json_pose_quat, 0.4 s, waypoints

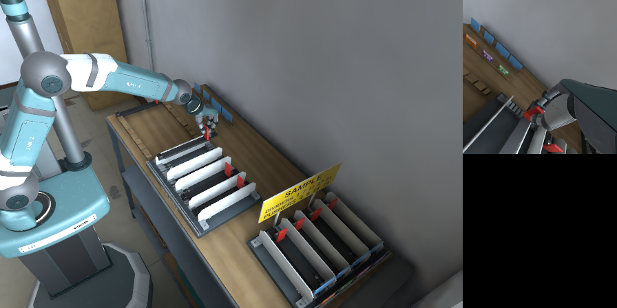R 53 604 178, 1 -4 -100, -1 100 -4, 1, tips 15 39 124, 24 55 125, 6 54 125. Base. Camera 783 132 948, -54 45 -72, 58 81 7
{"arm": {"position": [0.053, 0.604, 0.178], "rotation": [0.007, -0.004, 1.000, -0.019], "gripper": 0.001, "thumb": [0.015, 0.039, 0.124], "index": [0.024, 0.055, 0.125], "middle": [0.006, 0.054, 0.125]}, "base": [0.000, 0.000, 0.000]}

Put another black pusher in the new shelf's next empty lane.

{"arm": {"position": [0.053, 0.603, 0.179], "rotation": [0.009, -0.002, 1.000, -0.020], "gripper": 0.000, "thumb": [0.017, 0.055, 0.118], "index": [0.022, 0.047, 0.122], "middle": [0.006, 0.046, 0.122]}, "base": [0.080, 0.000, -0.002]}
